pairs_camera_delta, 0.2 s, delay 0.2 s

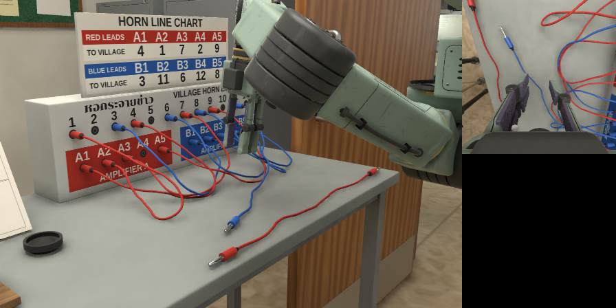R 14 -26 891, -13 96 24, -70 -26 66, 38. Base. Camera 324, -1 -97 -25

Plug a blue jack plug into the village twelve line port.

position x=-4 y=+52 z=-57 rotation rx=-1.1 ry=-16.4 rz=-8.4
